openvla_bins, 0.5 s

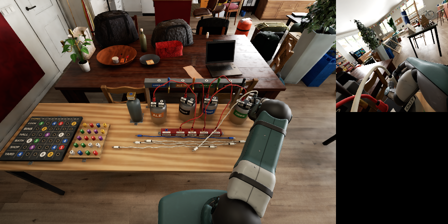R 577 -97 1021, -11 -47 88, 99 0 13, 2, tips 18 36 105, 18 59 107, 6 45 62. Base. Camera 949, 0 -65 -76

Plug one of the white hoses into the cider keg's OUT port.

126 127 129 128 128 128 0 126 119 135 125 136 135 128 128 128 128 128 128
